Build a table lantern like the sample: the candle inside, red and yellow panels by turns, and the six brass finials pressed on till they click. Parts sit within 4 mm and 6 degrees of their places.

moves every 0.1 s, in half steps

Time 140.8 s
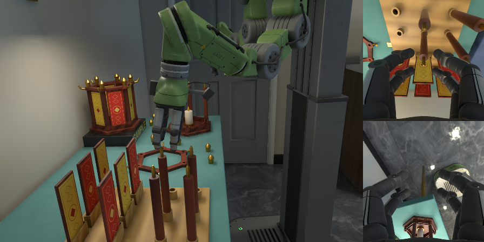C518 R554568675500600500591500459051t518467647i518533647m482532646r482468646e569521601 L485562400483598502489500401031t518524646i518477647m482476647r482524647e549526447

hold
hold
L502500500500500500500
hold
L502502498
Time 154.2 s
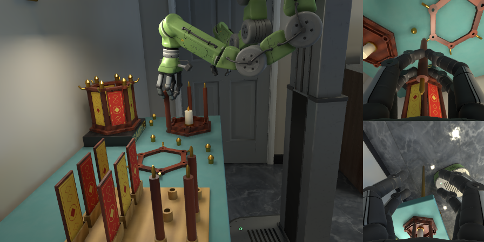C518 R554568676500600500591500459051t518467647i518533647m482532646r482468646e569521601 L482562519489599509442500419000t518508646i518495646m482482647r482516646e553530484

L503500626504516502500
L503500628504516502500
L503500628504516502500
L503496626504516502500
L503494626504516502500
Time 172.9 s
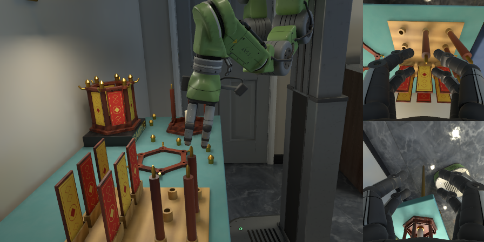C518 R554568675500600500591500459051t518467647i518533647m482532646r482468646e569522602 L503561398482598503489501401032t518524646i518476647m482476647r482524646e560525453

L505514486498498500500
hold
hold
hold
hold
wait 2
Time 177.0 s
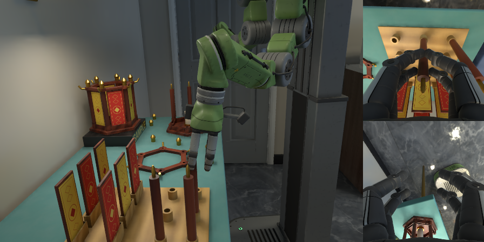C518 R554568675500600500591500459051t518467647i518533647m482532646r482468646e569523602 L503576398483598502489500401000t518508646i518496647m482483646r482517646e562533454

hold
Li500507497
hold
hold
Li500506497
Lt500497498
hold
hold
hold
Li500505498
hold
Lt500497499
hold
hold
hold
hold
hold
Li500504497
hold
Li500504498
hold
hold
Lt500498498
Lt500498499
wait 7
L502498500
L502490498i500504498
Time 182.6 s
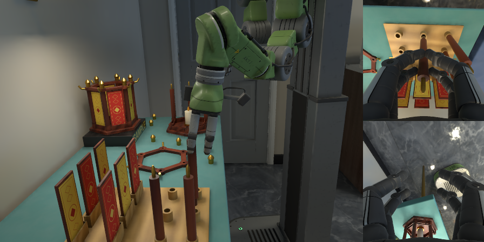C518 R554568675500600500591500459051t518467647i518533647m482532646r482468646e569523602 L503566398483598502489500401000t518509646i518496646m482483647r482517647e561529453

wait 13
Li500504499
hold
hold
Li500504498
hold
hold
hold
hold
hold
hold
hold
L500490502
L500480508500502500500
L499476524500508500500
L496478542500516498500
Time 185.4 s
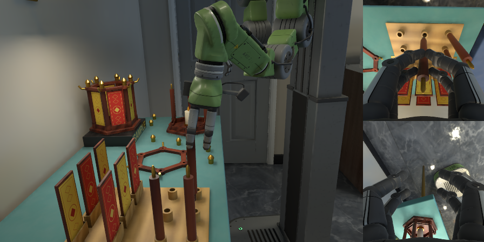C518 R554568675500600500591500459051t518467647i518533647m482532646r482468646e569523602 L503563400483598502487500401000t518509646i518496646m482483647r482517647e561527453

L490488568500524498500
L485498589500530498500
L480508611498538496500
L478512621498542496500
L477512629500546496500
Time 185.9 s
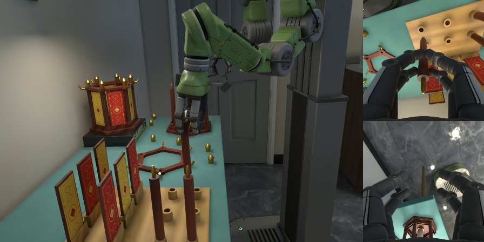C518 R554568675500600500591500459051t518467647i518533647m482532646r482468646e569523602 L499563424487599505459499409000t518509646i518496646m482483647r482517647e565527464

L477508631500546496500
L477506631498546496500
L479504631498546496500
L483504631498546498500
L487506631500546498500
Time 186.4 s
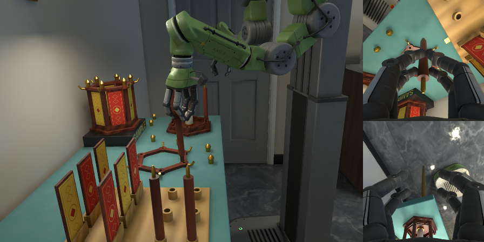C518 R554568676500600500591500459051t518467647i518533647m482532646r482468646e569523602 L493564458493600506426499433000t518509646i518496646m482483647r482517647e568527471

L493506634500546498500
L501502634502544500500
L509500633504542502500
L517498631506540502500
L527496630508540502500
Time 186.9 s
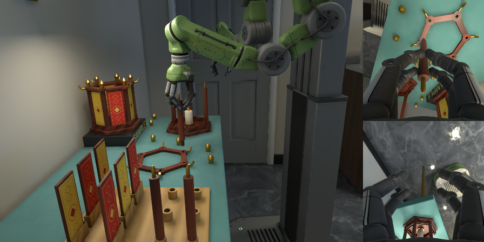C518 R554568676500600500591500459051t518467647i518533647m482532646r482468646e569523602 L493565493496600508406499466000t518509646i518496646m482483647r482517647e567528475

L535496628510540501500
L543494626510542501500
L549494625508542500500
L554490621508542500500e495494522
L554486619508540500500
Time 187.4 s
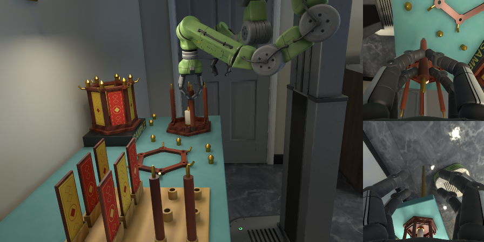C518 R554568676500600500591500459051t518467647i518533647m482532646r482468646e569523602 L505564526500599514400499502000t518509646i518496646m482483647r482517647e566529479

L552482615506540498500
L546484607506538498500
L537490592506532498500
L530502574504524498500
L520516547504516500500
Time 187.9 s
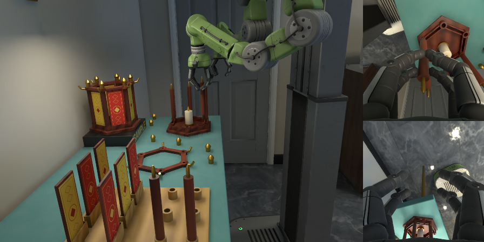C518 R554568676500600500591500459051t518467647i518533647m482532646r482468646e569522602 L516562552505599516405500532000t518509646i518496646m482483647r482517647e562527489

L511522525504510500500
L506518508
hold
L502502498
hold
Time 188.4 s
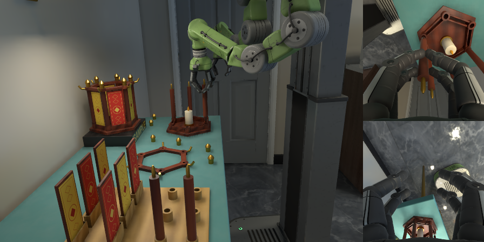C518 R554568675500600500591500459051t518467647i518533647m482532646r482468646e569522601 L517565556506598517407499536000t518509646i518496646m482483647r482517647e562529490

hold
hold
hold
hold
Lt500499499
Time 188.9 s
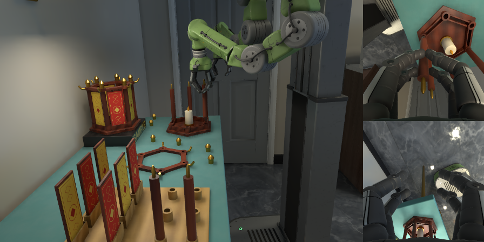C518 R554568676500600500591500459051t518467647i518533647m482532646r482468646e569522602 L517566556506598517407499536000t518509646i518496646m482483647r482517647e562529490

L502498496
hold
Lt500498499i500503499
hold
hold
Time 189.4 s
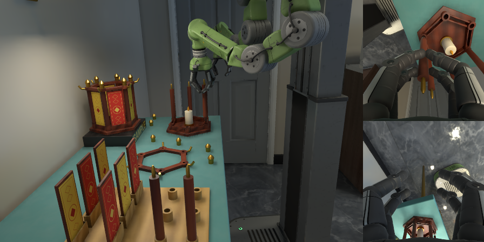C518 R554568676500600500591500459051t518467647i518533647m482532646r482468646e569522602 L517566556506598517407499536000t518509646i518496646m482483647r482517647e562529490

hold
hold
hold
hold
hold
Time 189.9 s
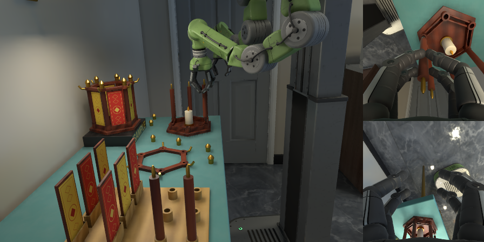C518 R554568676500600500591500459051t518467647i518533647m482532646r482468646e569522602 L517566556506598517407499536000t518509646i518496646m482483647r482517647e562529490

hold
hold
Lt500497499i500504498
hold
hold
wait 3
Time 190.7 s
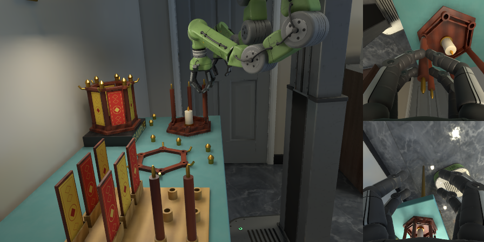C518 R554568676500600500591500459051t518467647i518533647m482532646r482468646e569522602 L517566556506598517407499536000t518509646i518496646m482483647r482517647e562529490

hold
Lt500498499
hold
hold
Li500503499
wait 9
Li500504498
hold
Lt500497499
L500500498
L500506500
L502510500
L504512498
L502512498t500498499
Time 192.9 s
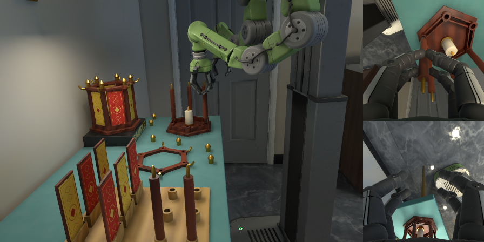C518 R554568676500600500591500459051t518467647i518533647m482532646r482468646e569522602 L517568556506598517407499536000t518509646i518496646m482483647r482517647e562530490

L502512498
L502512498
L502518498
L500520498
L500520498
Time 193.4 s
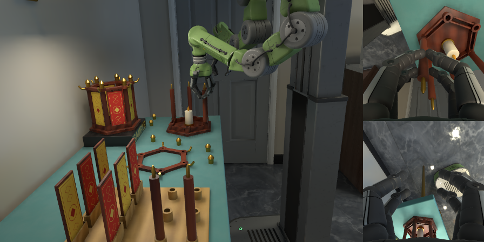C518 R554568676500600500591500459051t518467647i518533647m482532646r482468646e569522602 L517572556506598517407499536000t518509646i518496646m482483647r482517647e562532489

L502514498
hold
hold
Li500503499
hold
hold
hold
hold
hold
hold
hold
hold
hold
hold
Li500504498
hold
Lt500497499
hold
hold
hold
hold
hold
Lt500498499
hold
hold
hold
hold
hold
hold
Li500503499
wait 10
Li500504498
hold
Lt500501500i500498500m500503499r500497499
Lt500510501i500487501m500498500r500502500
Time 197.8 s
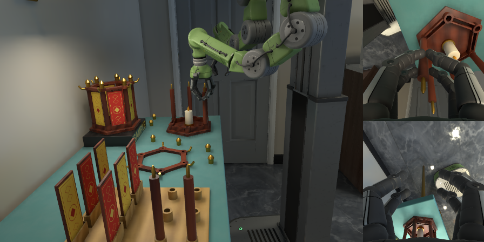C518 R554568676500600500591500459051t518467647i518533647m482532646r482468646e569522602 L517574556506598517407499536000t518510646i518495646m482483647r482517647e563533489

Lt500515501i500479501m500494500r500506500
Lt500514501m500493500r500506500
Lr500505500
Lt500502500m500497500
Li500499500
L502498498
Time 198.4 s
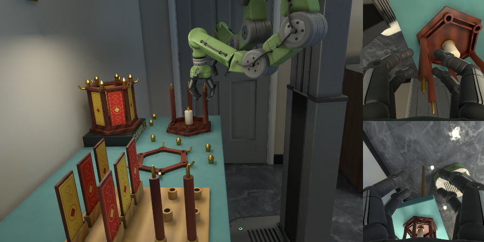C518 R554568676500600500591500459051t518467647i518533647m482532646r482468646e569522602 L517574556506598517407499536034t518525647i518475647m482476647r482523647e563533489

L502484498
L502466498t500499500
L500440498i500501500
L500422496
L491426485500496500500
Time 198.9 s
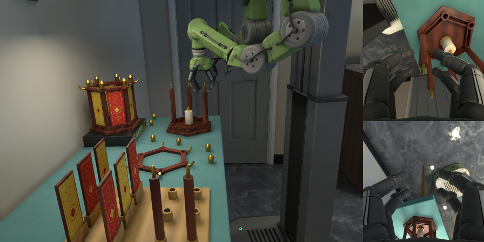C518 R554568676500600500591500459051t518467647i518533647m482532646r482468646e569522602 L517563556506598517407499536032t518524647i518476647m482476647r482524647e561528490

L480446467498490500500
L459470440500482500500
Re500502502 L441490413500474500500e500486468
Re500504502 L432504394500468500500e502488464
L434510386498464500500
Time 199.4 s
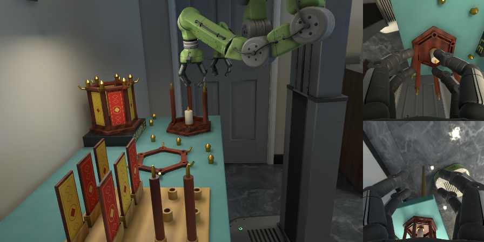C518 R554568676500600500591500459051t518467647i518533647m482532646r482468646e569523602 L505556539503598518402499519032t518524647i518476647m482476647r482524647e561523485

L440512383498462500500
L446510381498462500500
L455506375498462500500
L463502372498462502500
L473500370498462502500
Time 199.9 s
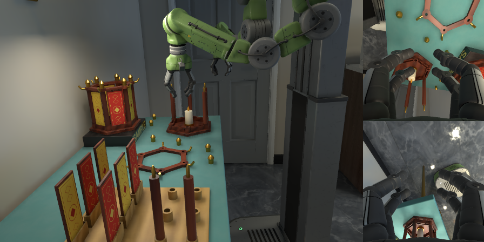C518 R554568676500600500591500459051t518467647i518533647m482532646r482468646e569523602 L491558508497598518401500485031t518524647i518476647m482476647r482524647e562524477

L477500369498462500500
L481500367500462500500
L483502367498462500500
L485502367498462500500
L487502365498462500500
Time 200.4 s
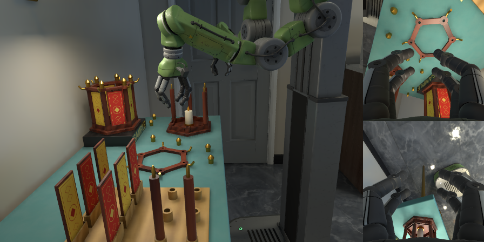C518 R554568676500600500591500459051t518467647i518533647m482532646r482468646e569523602 L486558474492598516412500453031t518524647i518476647m482476647r482524647e563524471

L491502363498460500500
L495502366498462500500
L497502366498462500500
L497502364498462500500
L499502366498462500500
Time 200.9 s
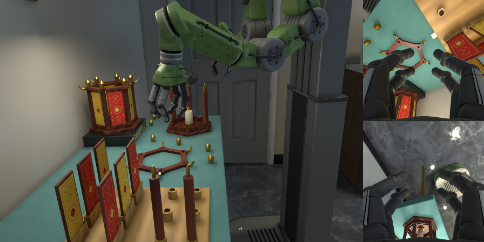C518 R554568676500600500591500459051t518467647i518533647m482532646r482468646e569523602 L484558439487598513433501426031t518524647i518476647m482476647r482524647e557523463

L499502366498462500500e470494452
L499502366498462502500e469492448
L499498366498460502500e469488442
L499494366498462500500
L497490368498462500500
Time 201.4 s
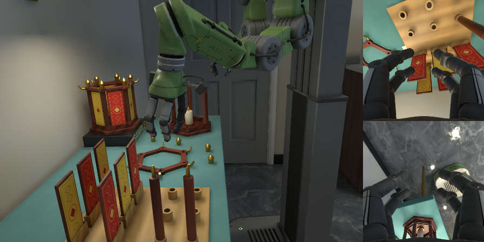C518 R554568675500600500591500459051t518467647i518533647m482532646r482468646e569523602 L484559405484598508461501408031t518524647i518476647m482476647r482524647e549520448

L497492368496462500500
L497496374498464500500
L497510400498472500500
L498524432498480502500
L500524466496488502500
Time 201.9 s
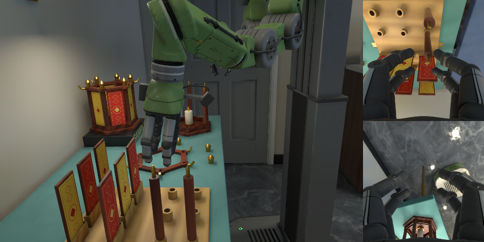C518 R554568675500600500591500459051t518467647i518533647m482532646r482468646e569523602 L483560377483598504487501401031t518524647i518476647m482476647r482524647e542516432

L501512488
hold
hold
hold
hold
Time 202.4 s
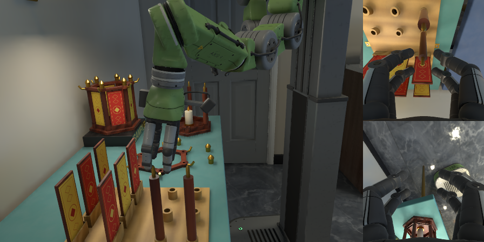C518 R554568675500600500591500459051t518467647i518533647m482532646r482468646e569523602 L483562376482598502489500401031t518524647i518476647m482476647r482524647e542517432

hold
L502500500
L502500502
L502500504
hold
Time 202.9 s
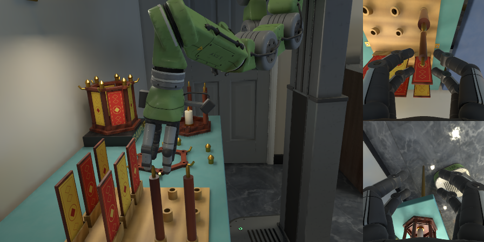C518 R554568675500600500591500459051t518467647i518533647m482532646r482468646e569523602 L482562376482598502489500401031t518524647i518476647m482476647r482524647e542517432

hold
hold
L506512498
L508526498502500500500
L508546498
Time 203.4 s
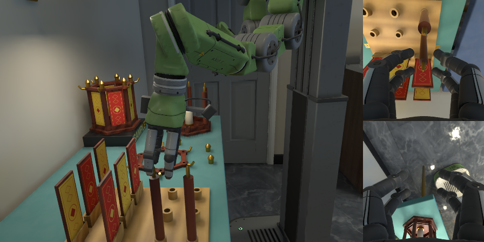C518 R554568675500600500591500459051t518467647i518533647m482532646r482468646e569523602 L483566376483598502489501401031t518524647i518476647m482476647r482524647e543519432

L504554500
L502552500
L502538500
L502520500
hold
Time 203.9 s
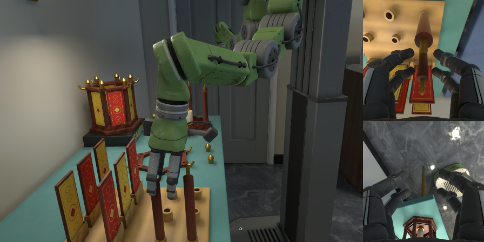C518 R554568675500600500591500459051t518467647i518533647m482532646r482468646e569523602 L483576376483598502489501401031t518524647i518476647m482476647r482524647e544523433

hold
Lt500497500i500504500m500503500r500497500
Lt500495500i500506500m500506500r500494500
Lt500495500
Lt500495500i500506500m500506500r500494500
Lt500495500i500506500m500506500r500494500
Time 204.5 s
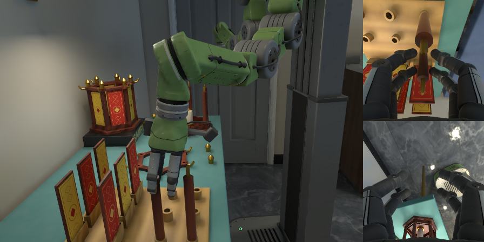C518 R554568675500600500591500459051t518467647i518533647m482532646r482468646e569523602 L483576376483598502489501401020t518518647i518482647m482482647r482518647e544523433

Lt500495500i500506500m500506500r500494500
Lt500495500i500506500m500501500r500499500
Lt500495500i500506500m500500499r500500499
Lt500495500i500506500
Lt500495500i500506499
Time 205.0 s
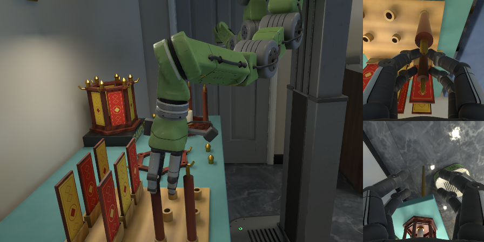C518 R554568675500600500591500459051t518467647i518533647m482532646r482468646e569523602 L483576376483598502489501401004t518510647i518491647m482482647r482518647e544523433

Lt500495500i500505499
Lt500495500
Lt500496497i500508496m500509497r500491497
Lt500495496i500510495m500512496r500488496
Lt500499498i500505497m500506498r500494498
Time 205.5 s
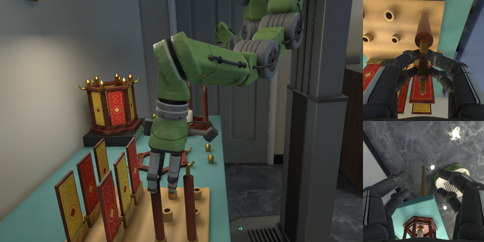C518 R554568675500600500591500459051t518467647i518533647m482532646r482468646e569523602 L483576376483598502489501401000t518507646i518495646m482483646r482516646e544523433

L502490500
L502478500
L502462500
L502452500
L502456500
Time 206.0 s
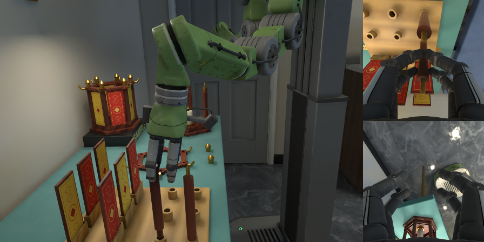C518 R554568675500600500591500459051t518467647i518533647m482532646r482468646e569523602 L483568376482598502489500401000t518508646i518495646m482483647r482516647e543521433

L502468500i500504499
L502484500
hold
hold
hold
hold
hold
hold
hold
hold
hold
Lt500498499
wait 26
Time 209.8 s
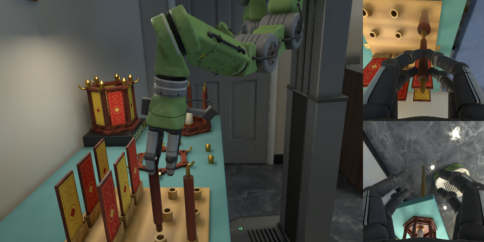C518 R554568675500600500591500459051t518467647i518533647m482532646r482468646e569523602 L483566376483598502489501401000t518508646i518495646m482483647r482516647e543519432

L502490504
L502480508
L501474524500502500500
L500476544500504500500
L496488570500506500500
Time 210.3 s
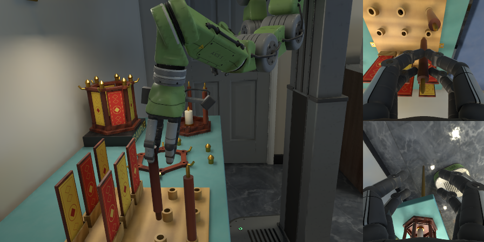C518 R554568675500600500591500459051t518467647i518533647m482532646r482468646e569523602 L483561382482598502488500401000t518508646i518495646m482483647r482516647e544519435

L495496592500508500500
L496506612500510500500
L495508624502512500500
L497508630502512500500
L501502630502510500500
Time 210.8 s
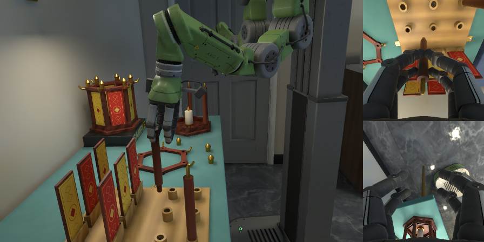C518 R554568675500600500591500459051t518467647i518533647m482532646r482468646e569523602 L481563413482598503479499402000t518508646i518495646m482483647r482516647e550526452

L503498628502510498500
L503494628502510498500
L503494628502512498500
L503494628502512498500
L501496628502510498500
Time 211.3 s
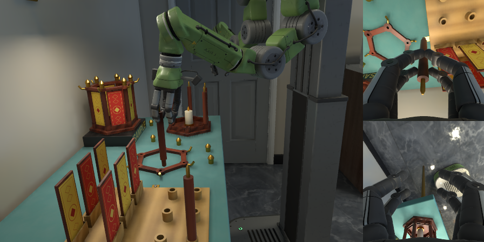C518 R554568676500600500591500459051t518467647i518533647m482532646r482468646e569523602 L482561446484599505470500405000t518508646i518495646m482483647r482516647e558529465

L501500630502510498500
L501500628500510498500
L501500628502512498500
L499500628502512500500
L501500628502510500500
